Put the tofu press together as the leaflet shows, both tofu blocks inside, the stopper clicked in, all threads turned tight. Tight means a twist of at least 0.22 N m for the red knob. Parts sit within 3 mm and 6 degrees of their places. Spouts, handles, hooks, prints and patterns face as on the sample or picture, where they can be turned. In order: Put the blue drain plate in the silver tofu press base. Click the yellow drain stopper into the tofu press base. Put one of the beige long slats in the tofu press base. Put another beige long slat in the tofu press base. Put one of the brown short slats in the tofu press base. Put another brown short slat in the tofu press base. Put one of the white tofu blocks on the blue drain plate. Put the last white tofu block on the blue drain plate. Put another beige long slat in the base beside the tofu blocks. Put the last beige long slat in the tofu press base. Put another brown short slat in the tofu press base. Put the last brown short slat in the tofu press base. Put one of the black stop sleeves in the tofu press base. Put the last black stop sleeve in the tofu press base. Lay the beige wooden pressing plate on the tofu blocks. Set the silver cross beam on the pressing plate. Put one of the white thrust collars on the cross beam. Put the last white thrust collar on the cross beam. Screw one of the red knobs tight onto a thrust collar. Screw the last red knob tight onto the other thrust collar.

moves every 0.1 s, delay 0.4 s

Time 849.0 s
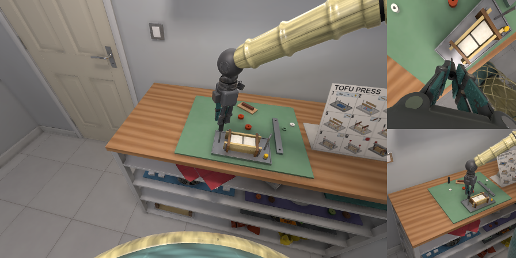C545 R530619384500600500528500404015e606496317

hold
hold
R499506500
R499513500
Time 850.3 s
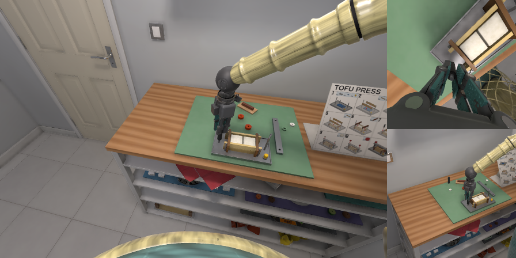C545 R530634384500600500528500404015e603502324

hold
hold
R500500500500500500519
hold
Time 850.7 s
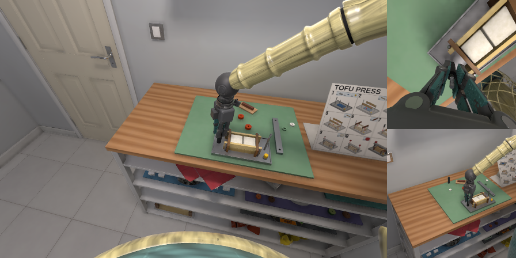C545 R530639384500600500528500404015e602504326

hold
hold
R499496499
R499488499
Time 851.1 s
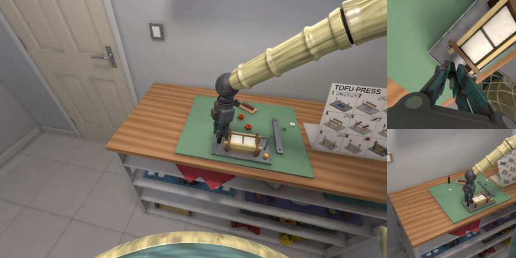C545 R530639384499600499528500404024e602504326

R500476501
R501464503e509488486
R502461509e510490486
R505466517e507494491
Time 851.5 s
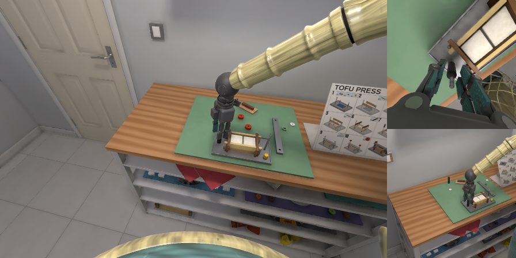C545 R530638384500600499528500404035e602504325

R508480528e503503501
R511495540e500513512
R514506550e497522519
R516508556e495526522
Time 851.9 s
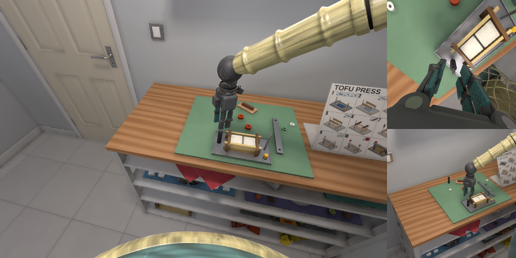C544 R531623387499600500528500404035e605499320

R517508558e492527523
R517507560e490528524
R517507560e487530525
R517508560e484532525
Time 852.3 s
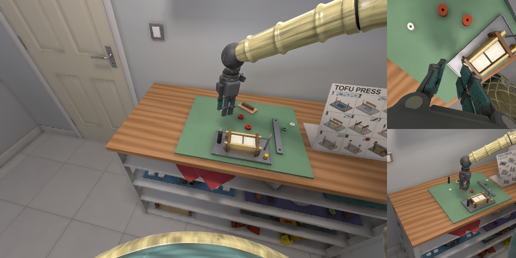C545 R537621405499600499528499404035e606504324

R517509560e481535525
R517508560e478537525
R516508557e475538525
R515509552502500499500e474539523
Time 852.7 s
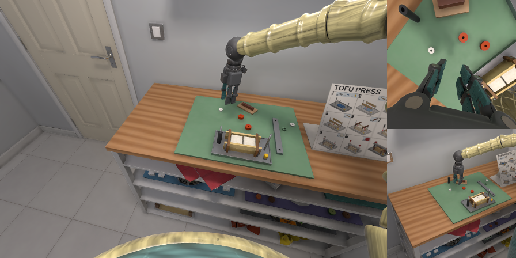C545 R545624431499600498528499404035e602517335

R512509543
R508509534
R506508524
R503507514
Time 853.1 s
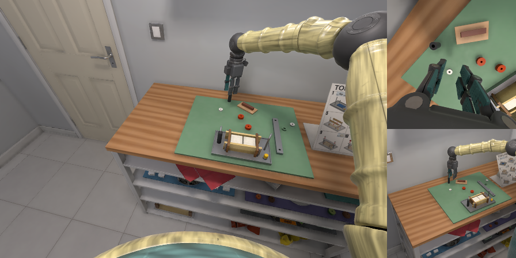C545 R553628456499600498528499404035e592534346

R501505507
hold
hold
hold
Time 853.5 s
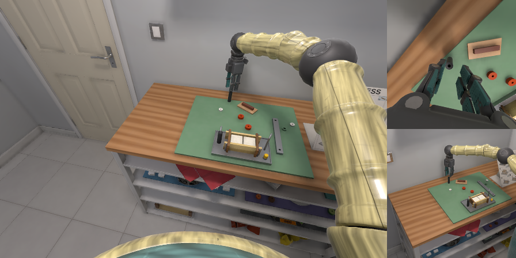C545 R557632469500600499528499404035e582548353

R500507500
R500514500
R500518500
R500518500
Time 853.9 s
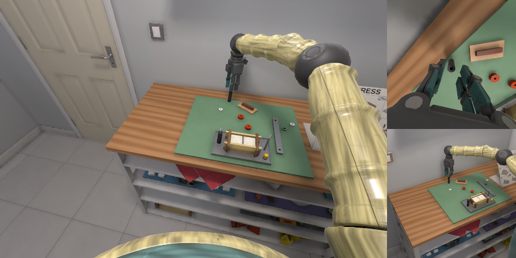C545 R557633470500600500528500404035e580550354

R499513500
R499508500
hold
hold
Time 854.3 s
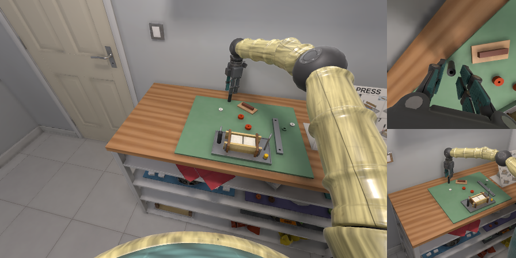C545 R558639470500600500528500404035e580553355

hold
hold
R499500500500500500466
hold
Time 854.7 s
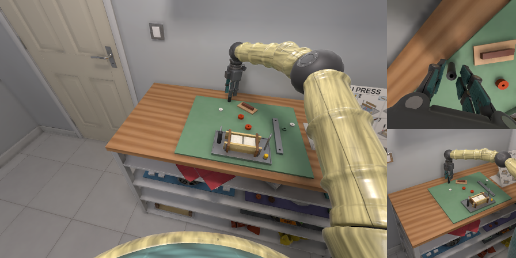C545 R558642470500600500528500404035e580555355

hold
hold
hold
hold
R500496499
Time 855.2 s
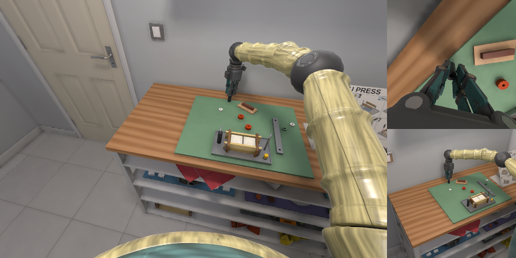C545 R557642470500600500528500404016e580555356

R500489498
R502483491
R505479479e527471487
R510477464
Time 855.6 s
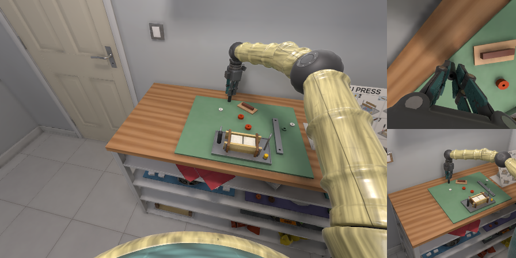C545 R557642470500600500528500404016e580555356

R513478452
R514480445
R514483443e544460466
R514484443e541466465
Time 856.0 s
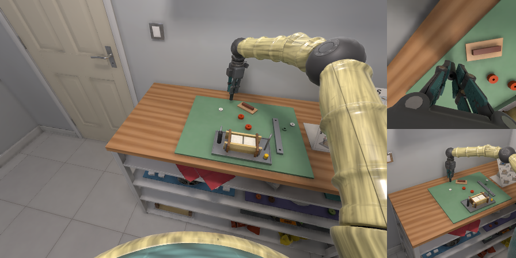C545 R559635464500600501528500404016e586547352

R515484443e538468464
R515483443e536470462
R514483442e534473461
R513484442e532477460
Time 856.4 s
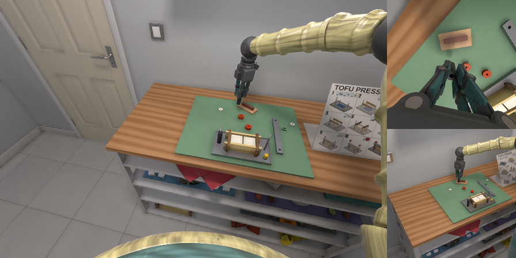C545 R564627441500600501528501404016e605527338

R514484443e531479459
R515484443e531482458
R515485443e530484457
R513486446e527488458
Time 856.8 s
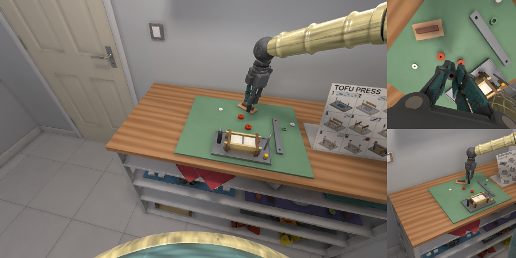C545 R570620416500600501528501404016e621513321

R512488452e524492462
R510491459e520495467
R509495467e516497474
R506499477e511500483
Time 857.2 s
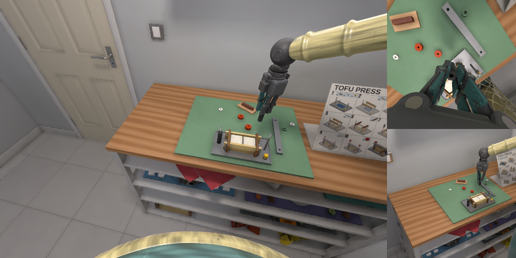C545 R575613391500600501528501404016e634505302

R503502487
R501502494
R500501498
hold
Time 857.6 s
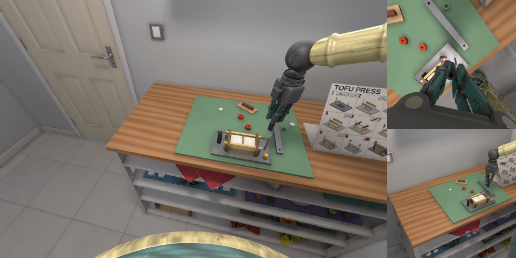C545 R579610374500600501528501404016e643502287

hold
hold
hold
R499504500
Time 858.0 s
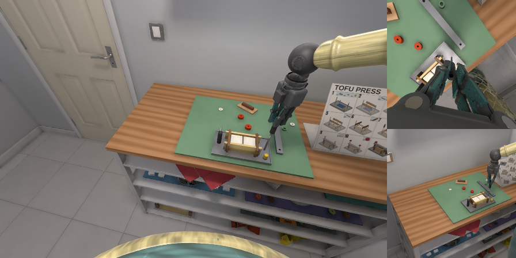C545 R580611372500600500528500404016e645503284

R499509500
R500513500
R500513500
R500512500
R499511500
R499510500
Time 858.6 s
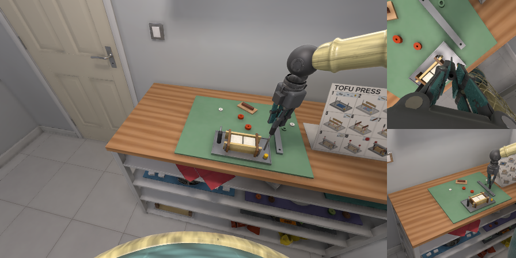C545 R580613372500600500528500404016e645503285

R500507500
hold
hold
hold
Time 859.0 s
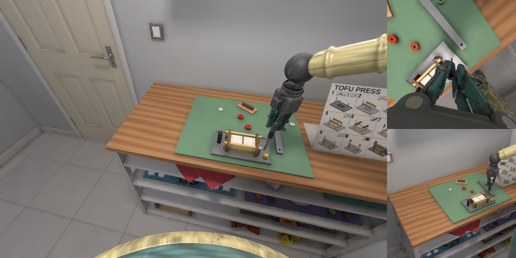C545 R580618372500600500528500404016e644504287

R499505500e501504503
R499513500e500506506
R500521500e498507510
R500526500e498509512
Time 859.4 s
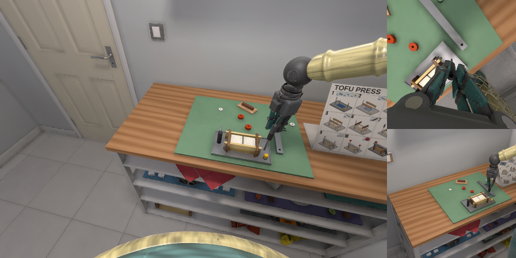C545 R580620372500600500528500404016e644505288

R500526500e498509513
R500525500e498509512
R500519500e498507510
R500514500e499506507
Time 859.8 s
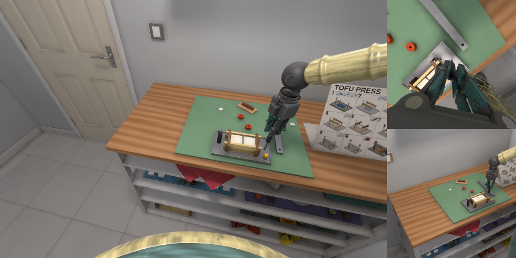C545 R580626372500600500528500404016e644507290

R500508501e499503504
R500505501e499502503
Re500501501
hold
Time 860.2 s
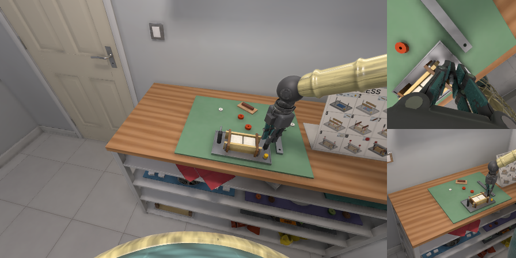C545 R580636372500600500528500404016e643510295

R500500500
hold
R500500500500500500519
hold
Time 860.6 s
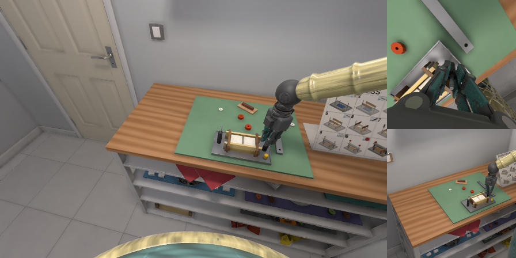C545 R580639372500600500528500404016e643511297

hold
hold
R499498500
R499493500
R499485500
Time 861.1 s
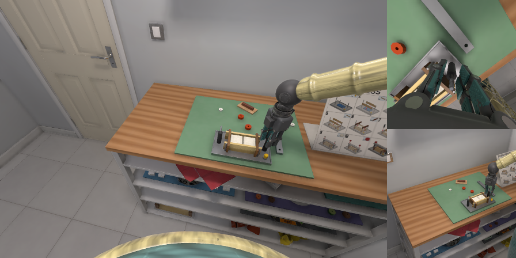C545 R580639372500600500528500404035e643511297

R499473501500501500500
R499463504500503500500e501488486
R499464510500507499500e498489491
R499472517500510500500e492491500
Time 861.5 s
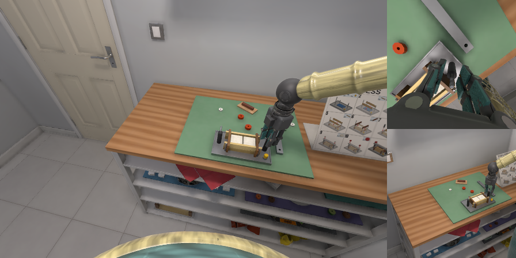C545 R580637372500600500528500404035e643511296

R499488528499511500500e486495513
R499502538499514500500e481501526
R499512548500518500500e476506535
R499515554501522500500e472509539
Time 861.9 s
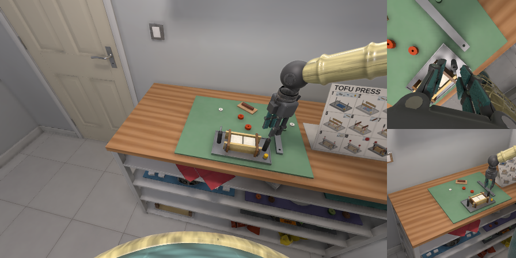C544 R580623375500600500521500402035e643506292

R498515556501524500500e470512540
R498515557501525500500e468514540
R499515557501526500500e468517540
R499516558501526499500e467521539
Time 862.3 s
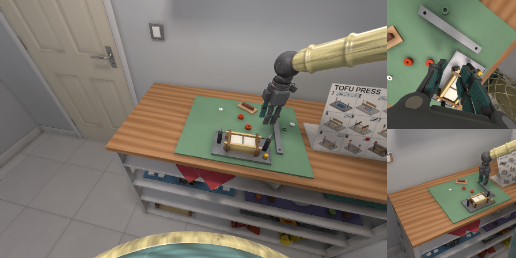C545 R580624393500600499497499400035e635506301

R499516557501525499500
R499516555501523500500
R499514550501519500500
R499514543501515500500
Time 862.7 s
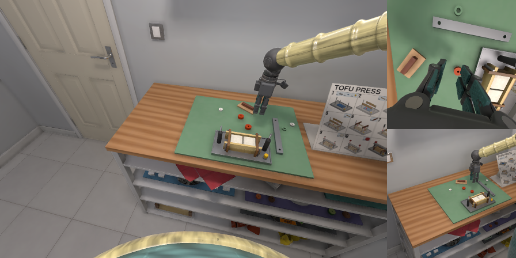C545 R580631418499600499460499408035e622513319

R499513534502511500500
R499512526502508499500e487522515
R500509516501505499500e492516510
R500507508
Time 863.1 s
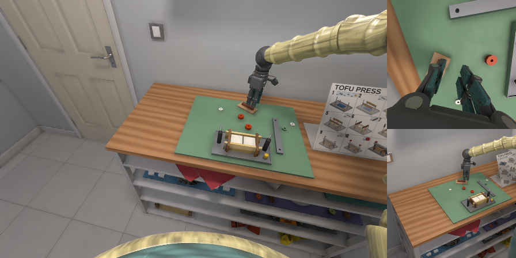C545 R580637440499600498433498425035e608524335

R501503503501501500500
hold
hold
hold
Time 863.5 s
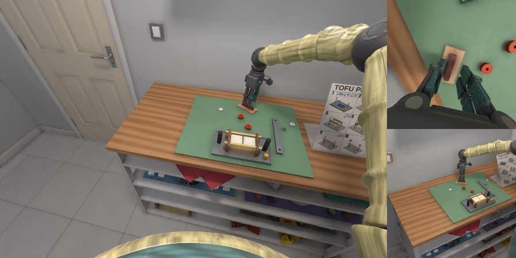C545 R580642450500600499426499433035e602534343

R499507500
R499513500
R500517500
R500517500
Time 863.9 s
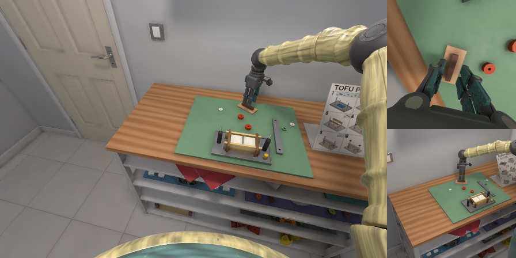C545 R580643451500600500426499433035e601535343

R500513500
R499508500
R499503500
hold
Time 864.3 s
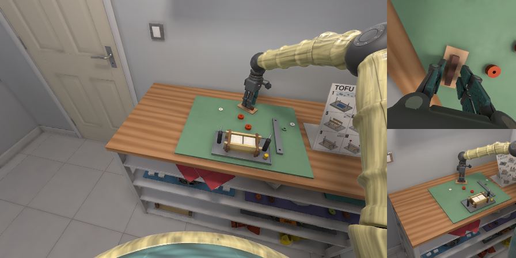C545 R581649451500600499426499433035e601537344

hold
hold
hold
R500500500500500500465
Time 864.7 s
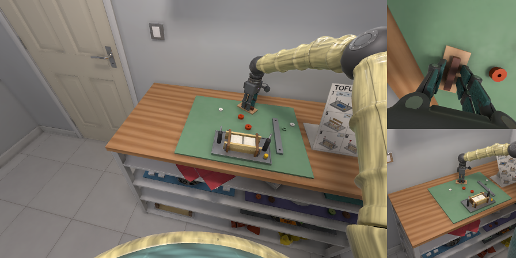C545 R580652451500600500426499433035e601540345

hold
hold
R499499499
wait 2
R500495500
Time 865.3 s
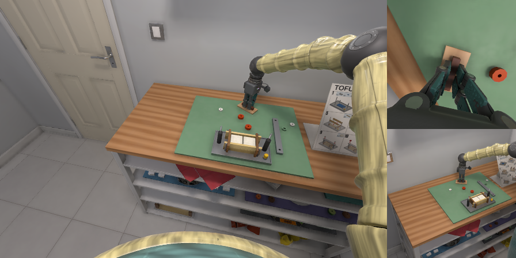C545 R581652451500600499426499433015e601540345

R500489500
R497481493500499500500
R493475480500497500500
R489473465500494500500e516464479
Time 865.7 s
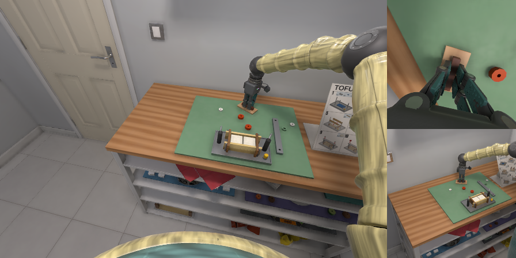C545 R580652451500600499426499433014e601540345

R485477452500490500500e520462474
R482483445499487500500e519463472
R481488442499486500500e518467472
R480489441499484500500e517470472
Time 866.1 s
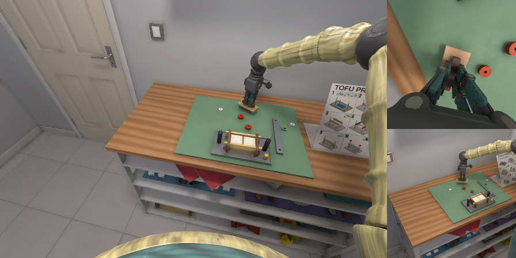C545 R578643445500600500428500431014e602532342

R481489441499483500500e515473473
R481490441498484500500e514475474
R480491441498485500500e513478475
R481493444499486500500
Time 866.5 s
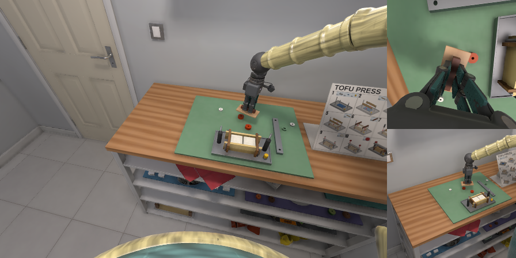C545 R570636422500600501442501418014e610516329

R483496449499488501500
R486500457499491501500
R489506466499494500500
R492509478499496500500e501499498
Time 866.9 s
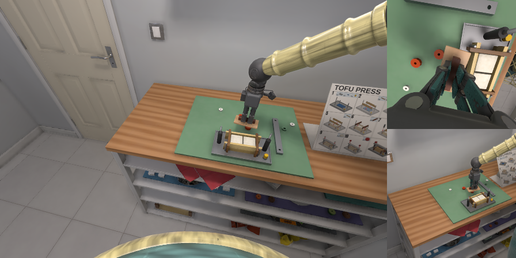C545 R561632397500600501463501407014e616504317

R495509489
R499507496499499500500
hold
hold
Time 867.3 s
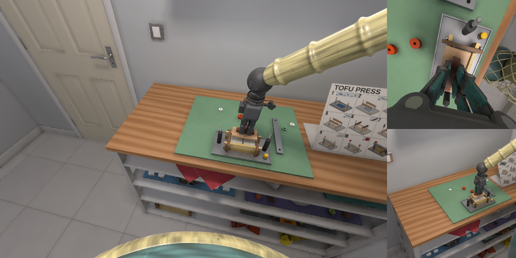C545 R556633380500600500475500403014e617497311

R499499500
hold
R500501500
R500503500
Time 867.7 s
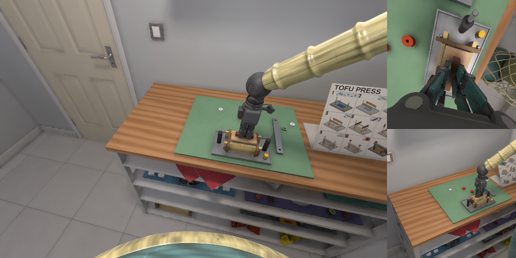C545 R555635378500600499476499403014e617498311

R500504500
R500505500
R500506500
R500506500
R500504500
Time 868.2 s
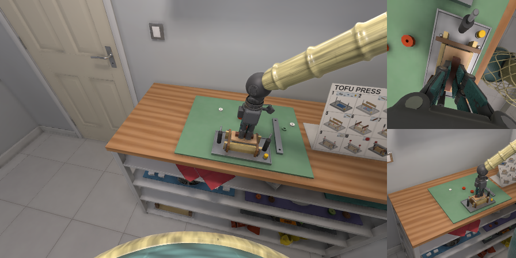C545 R555636378500600499476499403014e617499312

hold
hold
R500500500500500500526
hold
